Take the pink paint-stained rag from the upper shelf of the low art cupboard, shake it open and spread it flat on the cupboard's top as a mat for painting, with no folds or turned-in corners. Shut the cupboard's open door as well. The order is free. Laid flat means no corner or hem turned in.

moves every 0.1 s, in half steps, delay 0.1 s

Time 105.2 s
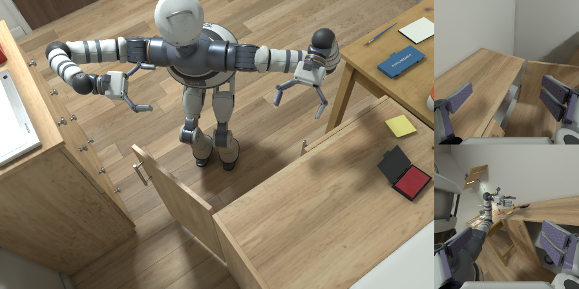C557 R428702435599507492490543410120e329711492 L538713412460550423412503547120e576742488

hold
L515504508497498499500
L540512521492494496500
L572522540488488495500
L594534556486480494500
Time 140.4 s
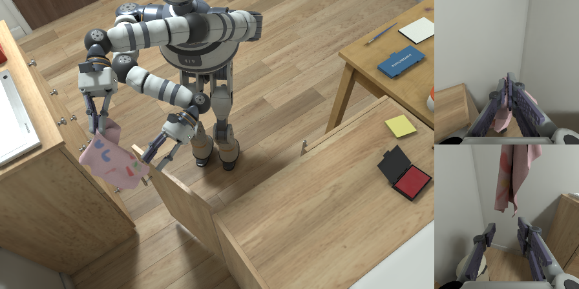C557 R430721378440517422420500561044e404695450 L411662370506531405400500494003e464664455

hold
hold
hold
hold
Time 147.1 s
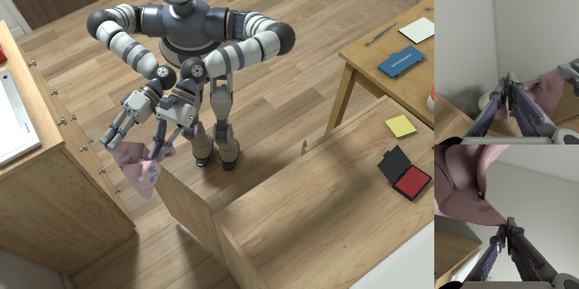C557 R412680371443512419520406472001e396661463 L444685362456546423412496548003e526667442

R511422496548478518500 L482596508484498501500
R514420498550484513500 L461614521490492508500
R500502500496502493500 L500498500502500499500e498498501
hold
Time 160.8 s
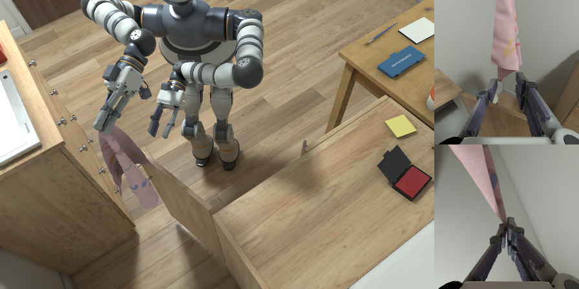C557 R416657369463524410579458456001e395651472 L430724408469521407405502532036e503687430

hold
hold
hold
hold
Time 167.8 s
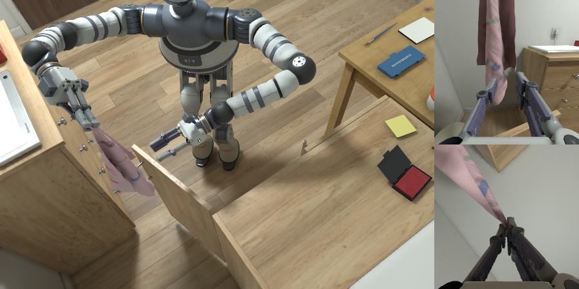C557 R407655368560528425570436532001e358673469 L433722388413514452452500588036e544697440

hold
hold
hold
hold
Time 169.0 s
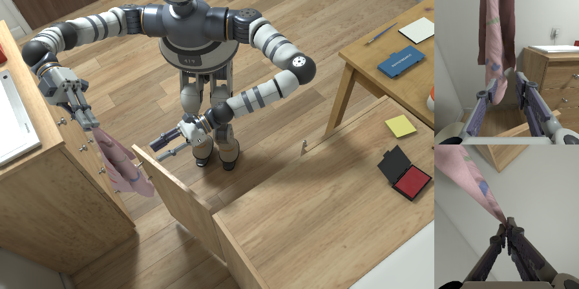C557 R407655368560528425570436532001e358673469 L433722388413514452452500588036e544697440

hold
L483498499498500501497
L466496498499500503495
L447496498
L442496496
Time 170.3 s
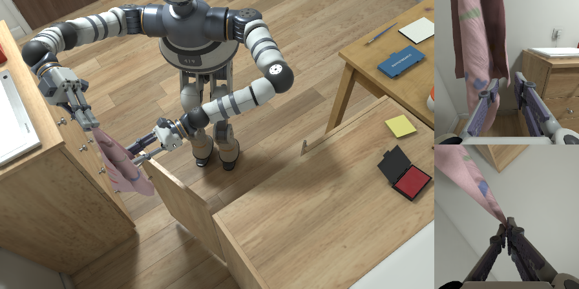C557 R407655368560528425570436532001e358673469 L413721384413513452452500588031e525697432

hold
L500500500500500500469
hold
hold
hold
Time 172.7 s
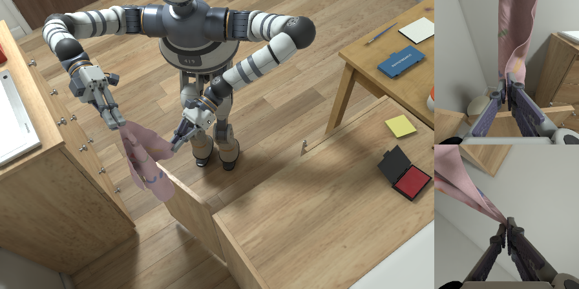C557 R422661373554529421558419510001e358667473 L448716389438535430427507568001e541666450

R561524520522520476500 L621480516508464474500e549474573
R562526522522520476500 L619480518508466474500e570524555
R562526522522520476500 L619480523507470470500e583560542
R561524520520520477500 L612472527503480465500e581580537
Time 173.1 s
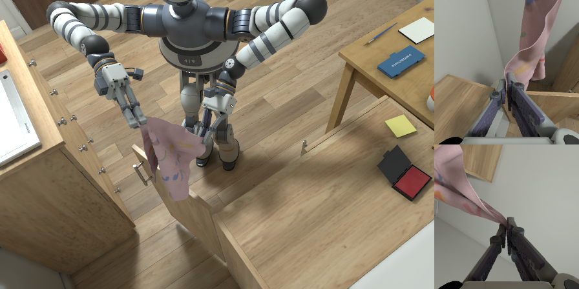C557 R434666376548532418545411492001e364659475 L471713392460547421416516552001e551661464

R561524520520520477500e556462509 L607466533500490460500e571584538
R561526520521520474500e557468507 L600458537493502454500e564588540
R562522522521518474500 L595448541489510447500e551580540
R561526520522520476500 L592444544488516443500
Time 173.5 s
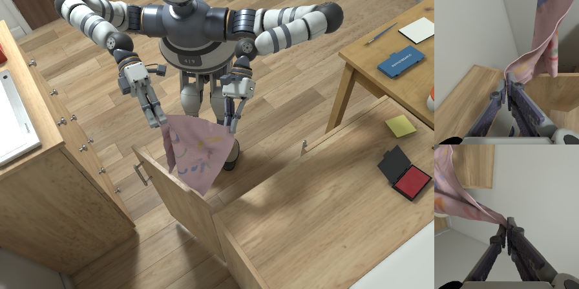C557 R446671380543535416529407476001e374651477 L491707398478553418418536545001e566677471

R561526520522520476500e549496488 L588442545487518441500
R561524520520520477500e543504482 L588442543488518443500
R559524521519518475500 L588442543488518443500
R554522518518516477500 L589442543489518440500
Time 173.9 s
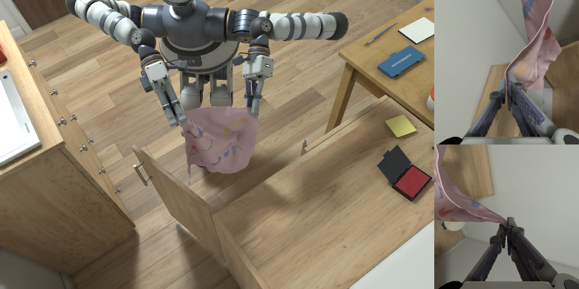C557 R459676384537541416509409460001e385650474 L510695407488552415446568549001e574694480

R549522516515514481500 L589444543490518442500
R542518514514512485500 L583446541489516447500
R533512512511510488500 L570454534490514455500
R526510508509508489500e516502499 L550466526493510466500e505514522
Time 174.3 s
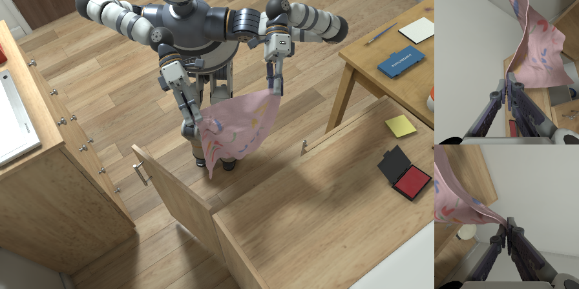C557 R467680387535544417495413452001e391650473 L524686414494548413475584548001e576700485

R519508506506506492500e518502498 L532478515495506478500e504504518
L517488507498502488500
hold
hold
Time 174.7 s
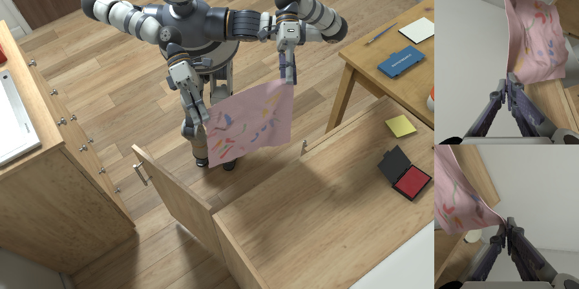C557 R471681388534546418488415448001e395651472 L531681417498546411492588546001e577702488

hold
hold
hold
R500500500
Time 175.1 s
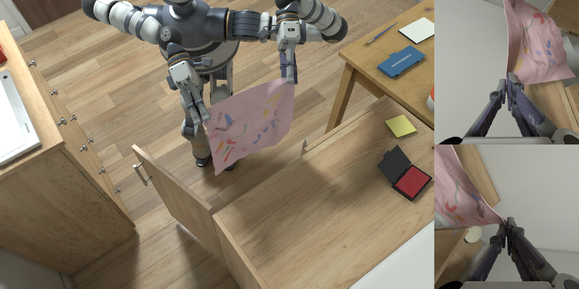C557 R471681388534545418488415448001e395650472 L531681417498546411492589546001e577702488

hold
hold
hold
hold
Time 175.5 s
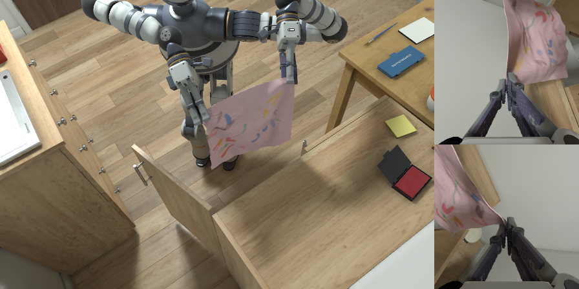C557 R471681388534545418488415448001e395650472 L531681417498546411492589546001e577702488

hold
hold
hold
hold
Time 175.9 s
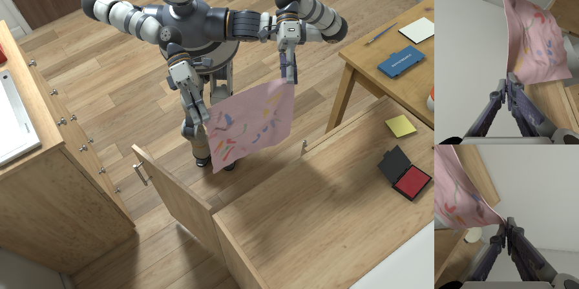C557 R471681388534545418488415448001e395650472 L531681417498546411492589546001e577702488

hold
hold
hold
hold
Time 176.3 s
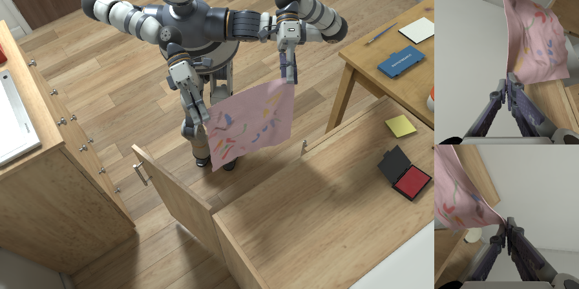C557 R471681388534545418488415448001e395650472 L531681417498546411492589546001e577702488

hold
hold
hold
hold
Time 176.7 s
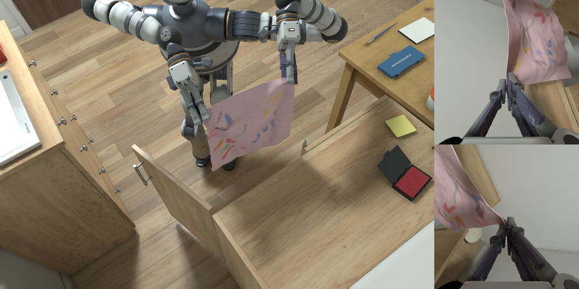C557 R471681388534545418488415448001e395650472 L531681417498546411492589546001e577702488

hold
hold
hold
R543504438484494490500 L541504438481500500500
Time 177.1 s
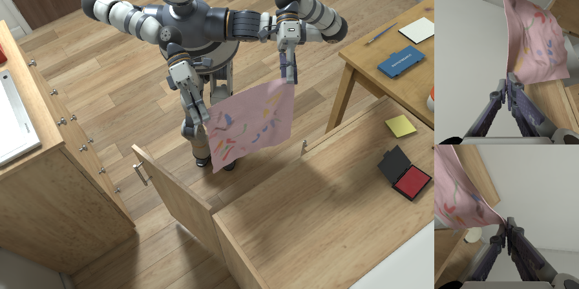C557 R471681388534545418488415448001e395650472 L531681417498546411492589546001e577702488

R585510374467486481500 L585508378460500500500
R609516343460482479500 L613514348451498499500
R583504387468488485500 L586506390461498498500
R534490455 L537494459
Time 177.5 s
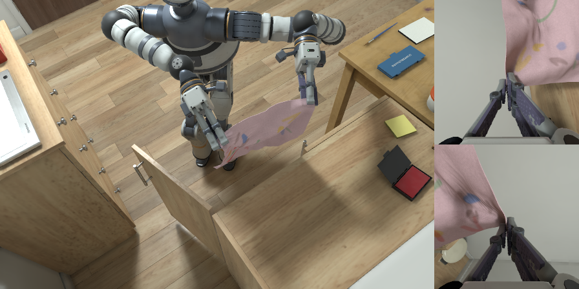C557 R485683367544528414484409462001e407663463 L545683396498527404491596527001e577709493

R476498535503498503500 L477502539506500498500
R433518593523500512500 L433520597527500500500
R401524641538500519500 L398524640544500500500
R383518670546500525500 L380518667552500500500
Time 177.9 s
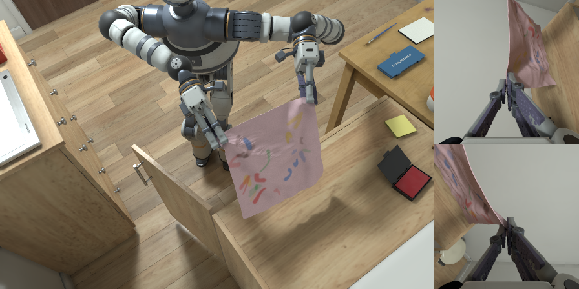C557 R480684374544532416486410459001e405662463 L541684404498531405492595531001e577711496

R417490621 L419484619540500500500
R478458536513498506500 L481440531514500498500
R548458434489500493500 L545430433487502500500
R589480372472500484500 L587452373466500500500e504528524
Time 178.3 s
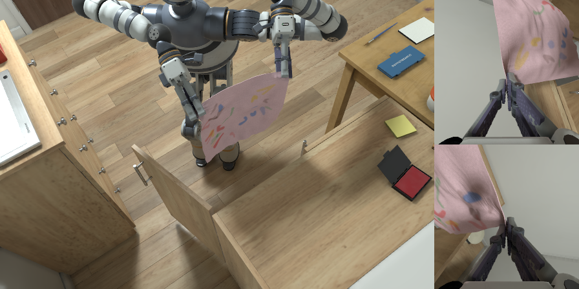C557 R470679388541546421492416447001e391651472 L531677419498547412492588547001e576699486

R608502347460500479500e625598426 L608474347452500501500e511546547
R596526368462500481500e610618431 L600502367453498498500
R570560404472500484500 L574540405463498497500
R540626441487500494500 L545614443485498499500
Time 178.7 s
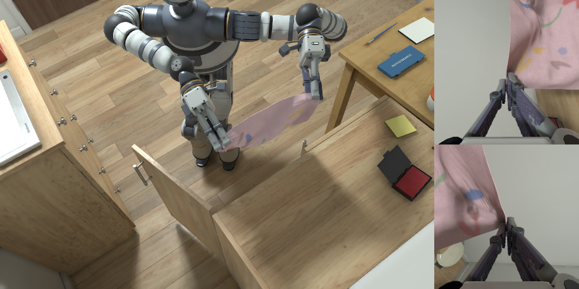C557 R486683365545526414484408464001e408665462 L546676395498525403492596526001e577704491

R525714467508500506500 L526708469510500499500
R510780491528500514500e520640464 L509788489532500500500
R494798514538500521500e512636473 L492828513546502500500
R478744535536500520500 L476784535544502500500
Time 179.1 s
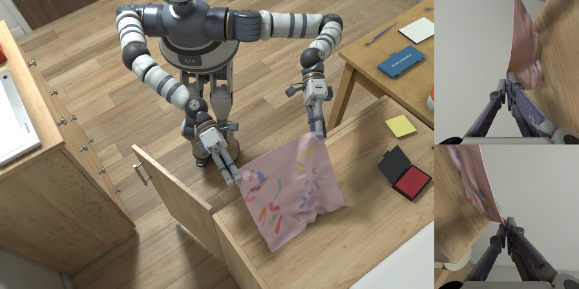C557 R490722360544534417487411457001e416687454 L551715389499532405492595532001e577712503

R472666545526500515500 L469708548534502500500
R476586537515500508500 L475618540519500500500
R486538521 L484554522
L494514506504500501500
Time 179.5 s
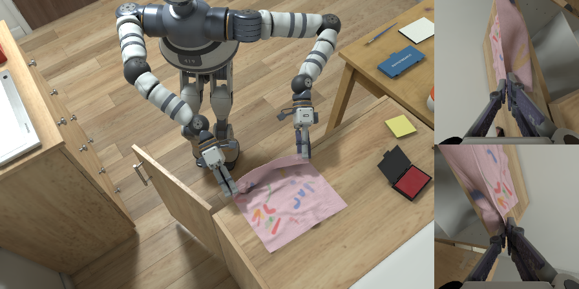C557 R485751367541549423494417444001e412701451 L546751397499548412493587548001e577715507

hold
hold
hold
R497502505501500502500 L499502503505494503500
R496504508501500504500 L496506508510486505500
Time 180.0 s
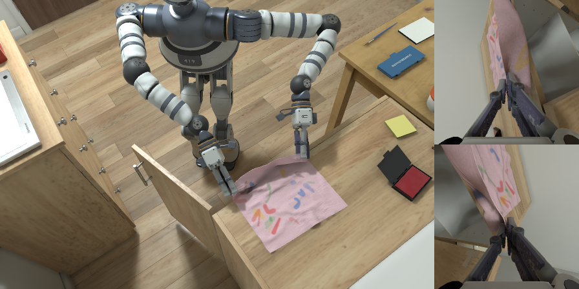C557 R485751367541550423494418444001e412701451 L546751397499549413492587549001e577715507

R493506511502500506500 L492508513515476508500
R493508511504500505500 L489510518517472507500
R494508513504500505500 L489510518520468508500
R495506512504500505500 L489510518522468510500
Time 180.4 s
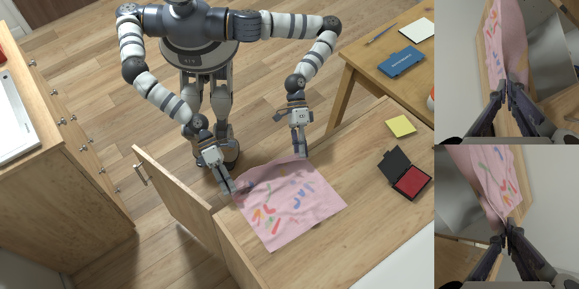C557 R484752369539551424497418443001e411699451 L545752399507556417483582554001e577714503

R494508514502500508500 L489510518522468510500
R492510515502500508500 L490510520522468510500
R491512518504500507500 L490510520520468508500
R491510518504500507500 L490510520520468508500
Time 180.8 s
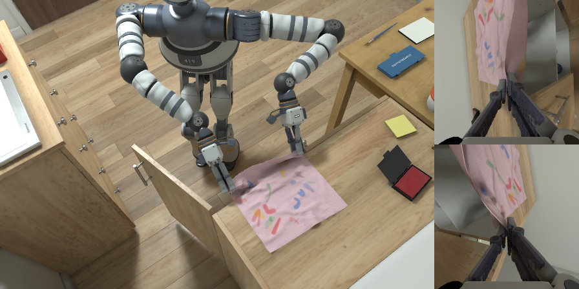C557 R483754372537555425500419441001e410697451 L543754403521568430464572560001e577709491

R491510518505498509500 L490510520521468508500
R491510518505498509500 L490508520522468510500
R492510513504500507500 L487508519522468510500
R494510513504500505500 L488510521520468510500
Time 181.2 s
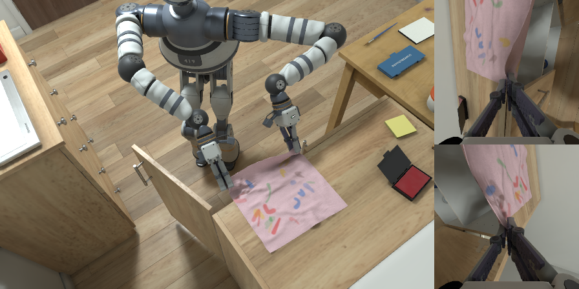C557 R482756374535558426504421439001e410696451 L541756406529577443450563560001e576705483

R494508513502500506500 L488510521520468510500
R494506513502500506500 L490510520520468508500
R495506512502500506500 L488508516518472509500
R495506510504500505500 L492506513514478506500
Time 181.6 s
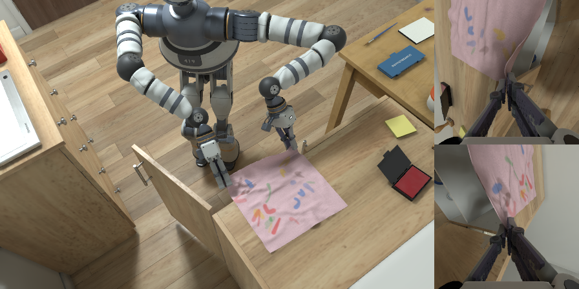C557 R480757377532561427507422438001e409694451 L538758411535586462433551554001e572699472

L496504508
hold
L500502500501500502500
L500500500
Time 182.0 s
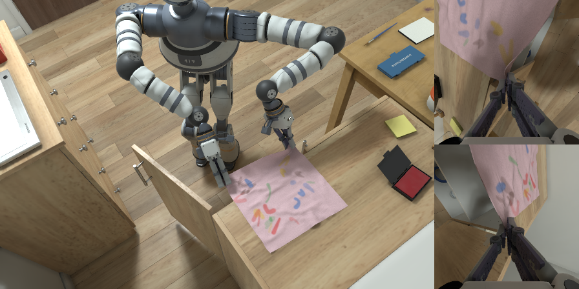C557 R480758378531562428509423437001e409694451 L538758412536588469428547552001e571698470

hold
hold
R500500500498500501520 L500500500500500500520
hold
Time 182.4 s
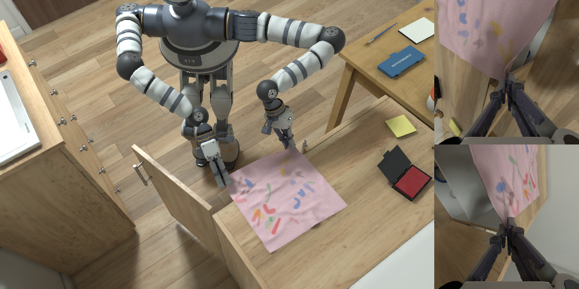C557 R480758378531562428509423437001e409694451 L538758412535588469428546552001e571698470

hold
hold
hold
hold
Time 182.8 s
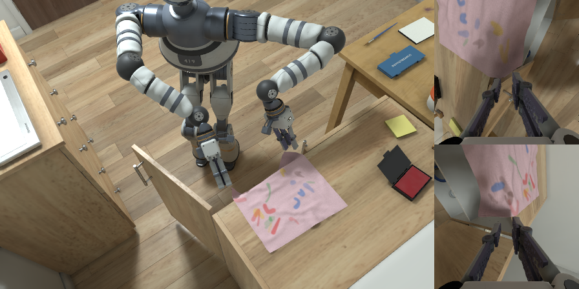C557 R480758378531562428509422438022e409694451 L538758412535588469428546552021e571698470

R497498505 L495498504
R495496512 L489496510
R490494522 L480492517
R485492532 L470490524
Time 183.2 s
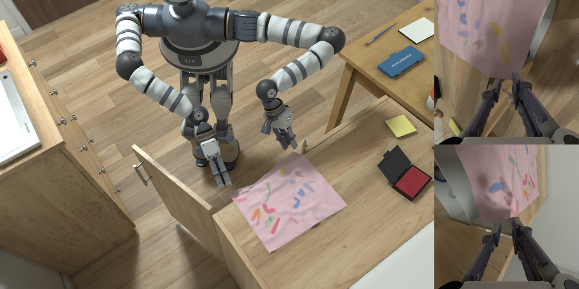C557 R479758379531562428509422438022e408693451 L537758413535588469428546552021e571698470

R479484538503502497500 L470478524496500495500
R478472541508504493500 L476458518489500487500
R476458542513508487500 L490440509483500480500
R474446542518512484500 L498428501479500475500
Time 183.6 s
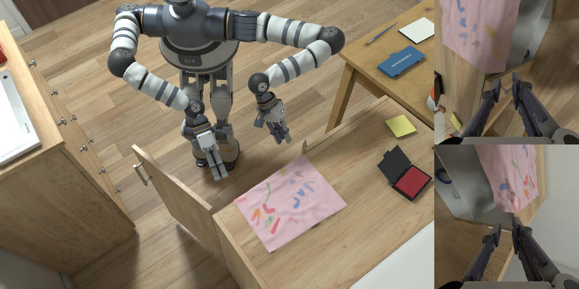C557 R476754387532563429506424436022e400687452 L532752417539585465431552550021e569695467

R473440540523516480500 L511432488481504479500
R473436540524518477500 L522442472484514484500
R476442535521516481500 L539456458491524492500
R482454529517510486500 L548466447496532499500
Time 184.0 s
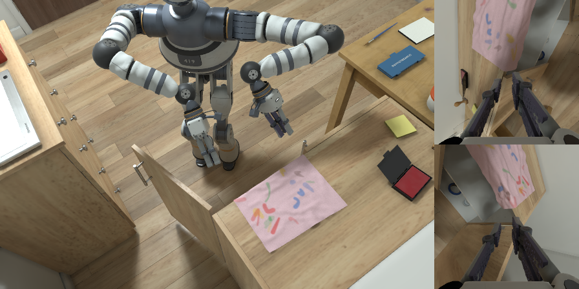C557 R471743395534567434489433427022e391678454 L534741414546575453440565546021e570694470

R488470516511506490500 L552470441497536503500
R494486508 L554474438497540503500
L556472440496540501500
L556472440494540502500
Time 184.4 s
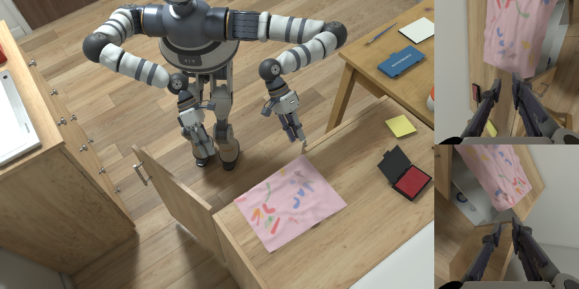C557 R469737398535569437482438423022e388676456 L542736405535575444449565556021e574700479

L548474447495534504500
L538480456497528503500
L525486473496518501500
L513494487
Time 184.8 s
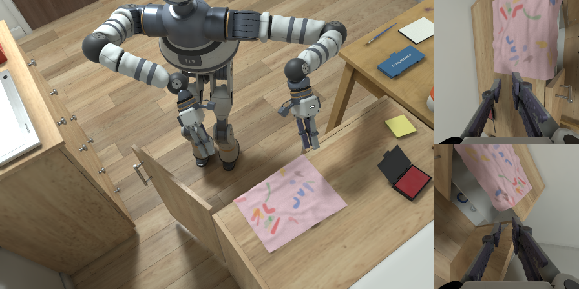C557 R469737398535569437482439423022e388676456 L551731395520575437462565565021e576705485

hold
hold
L499500498500500500500
hold
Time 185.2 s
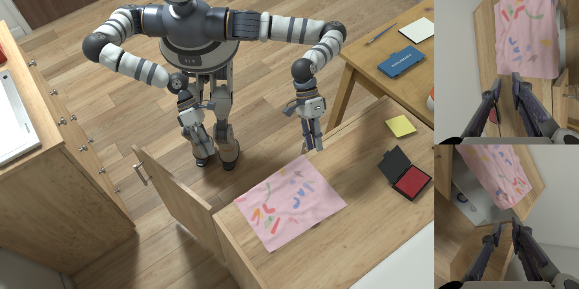C557 R469737398535569437483439423022e388676456 L553730393517574435464566566021e576706486

L500500500
R497500499500502500500 L499502498
R482502497505506496500 L498506488499498498500
R461506498510510492496 L498512475499496496496
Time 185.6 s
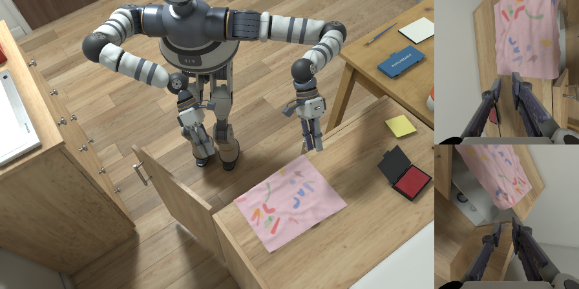C557 R468737398535569437482439423022e388676456 L553730393517574435464566566021e576706486

R433508494517516488500 L498518461496494493500
R412512493520520485492 L497524451495492491492
R400512490524524482500 L496528442493492492500
R396514490525524481497 L496530436493490492497
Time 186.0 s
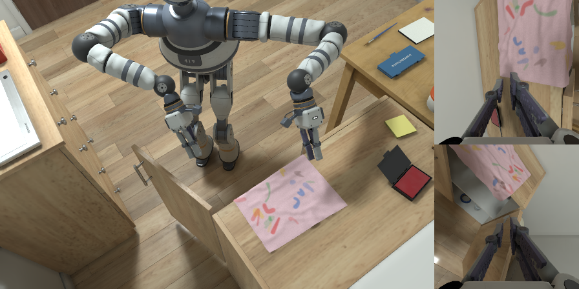C557 R456739397534573440469449420014e379677457 L552734385523572435464569563013e575702481

R396512490525524481500 L497532432492490490500
R396512492525524481500 L497532432492490490500
R396512492525526481500 L495532432492490490500
R398512491527526481497 L495530432492490490496
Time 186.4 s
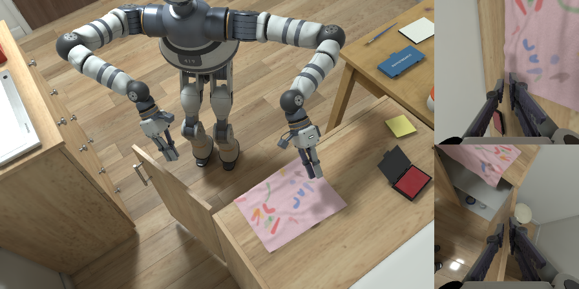C557 R436741395535577447451467419010e363679462 L552740372532567434465574558010e570695469

R398512491527526481500 L496532434492490490500
R398514491525524481495 L496532436492492490495
R401516492524524484500 L497534440492492490500
R409522492522522484500 L500534448495492491500
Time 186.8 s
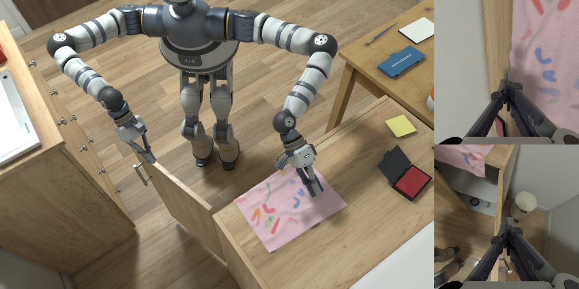C557 R417744394538581454435488425000e351684469 L551746360541562433466578552000e561692456

R435538494517516488500 L502536460
R461558496 L502536474497498497500
R485576499504504499500 L503534484
R496580499 L505532490
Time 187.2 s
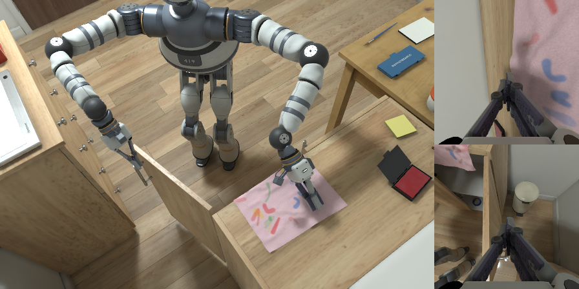C557 R406752393540582459428500431000e346690472 L551753353545559433468581550000e554694448

R500570500 L504526492
R500550500 L503520497
R500526500 L501510497
hold
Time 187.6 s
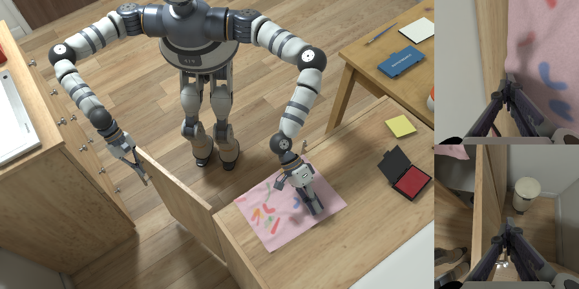C557 R405764393539582458428500431000e346696470 L551757352545559433468581549000e552696446

hold
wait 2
L500504500
L502508499500498500500
L502510499
